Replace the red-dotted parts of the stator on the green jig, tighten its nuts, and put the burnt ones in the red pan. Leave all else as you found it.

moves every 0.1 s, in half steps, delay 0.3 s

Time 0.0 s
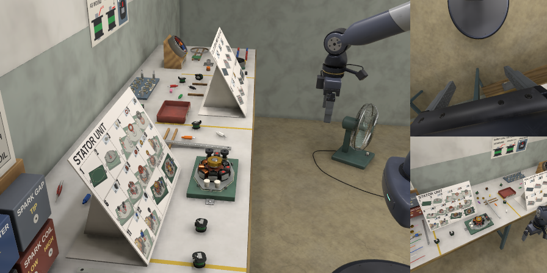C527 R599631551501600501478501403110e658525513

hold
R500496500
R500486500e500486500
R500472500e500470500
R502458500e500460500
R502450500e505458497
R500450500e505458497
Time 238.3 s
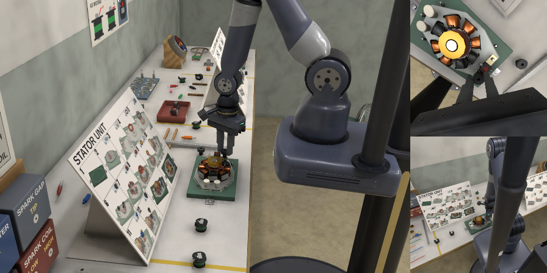C527 R518655530500600500407500536025e526512528

R502500500500382500500
R502500500500384500500
R502500500500380500500
R502500500500380500500
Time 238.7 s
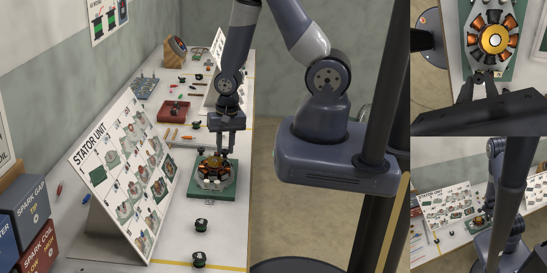C527 R518655530500600500413500450025e526512528

R502500500500380500500
R502500500500384500500
R502500500500382500500
R502500500500380500500
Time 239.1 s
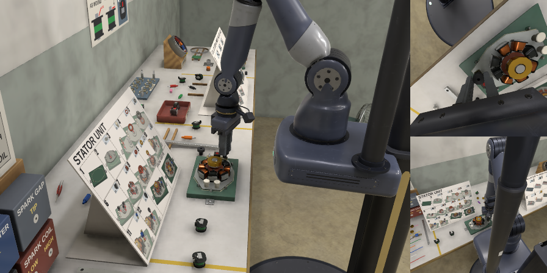C527 R518655530500600500485500401025e526512528

R502500500500380500500
R502500500500382500500
R502500500500380500500
R502500500500384500500
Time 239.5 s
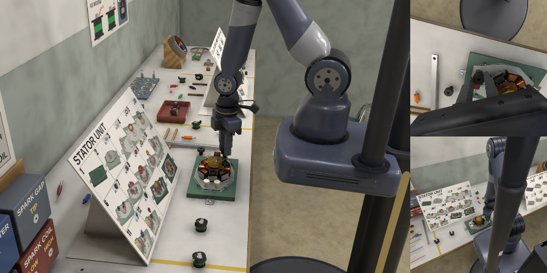C527 R518655530500600500559500419025e526512528

R502500500500384500500
R502500500500380500500
R502500499500382500500
R502500499500382500500
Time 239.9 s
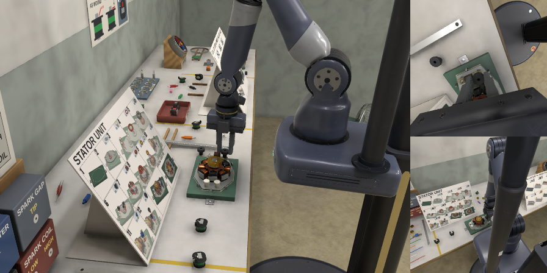C527 R518655530500600500600500496025e527512528

R502500500500396500515
R502500500500480500506
R502500500500570500500
R500500500500612500500
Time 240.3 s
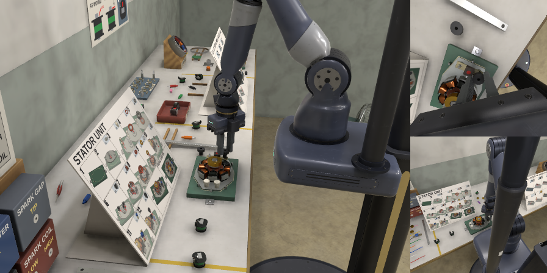C527 R518655530500600500561500579026e527512528

R500498500500618500500
R500498500500616500500
R502500500500618500500
R502500500500620500500
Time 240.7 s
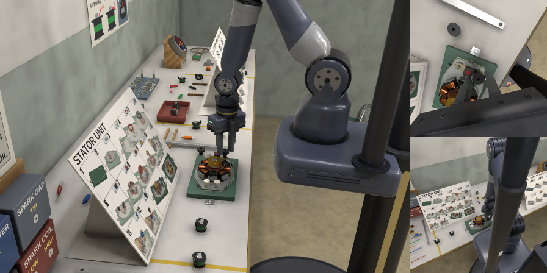C527 R518655530500600500597500523031e526512528

R500500500500616500500
R500500500500618500500
R502500500500618500500
R502498500500616500500
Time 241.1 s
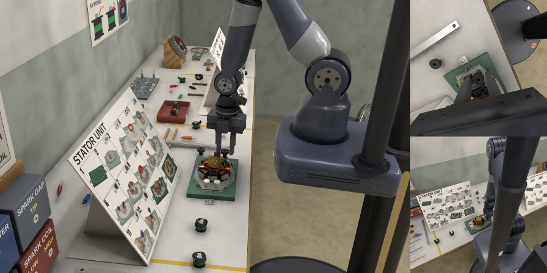C527 R518655530500600500579500439031e526512528

R500498500500618500500
R500500500500616500500
R502500500500620500500
R502500500500620500500
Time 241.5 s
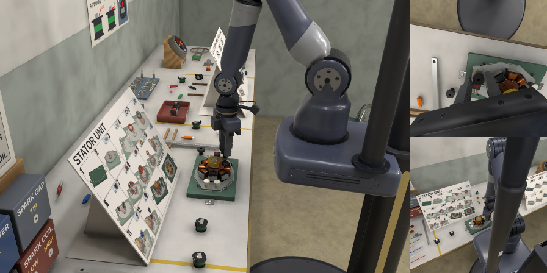C527 R518655530500600500513500401031e526512528

R502498500500616500500
R500498500500616500500
R500500500500616500500
R500500500500618500500
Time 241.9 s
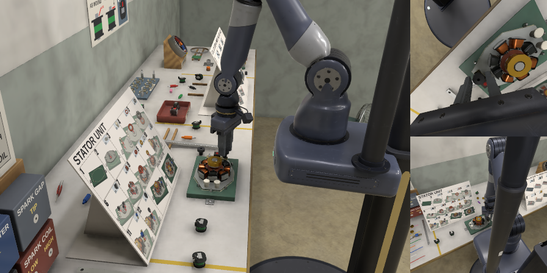C527 R518655530500600500430500429031e526512528

R502500500500620500500
R502498500500620500500
R502500500500616500500
R502500500500618500500
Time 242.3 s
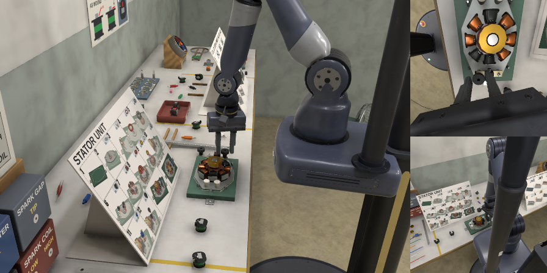C527 R518655530501600500402501520031e526512528

R502500500500618500500
R500498500502620500500
R500498500502612500500
R502500500500568500500
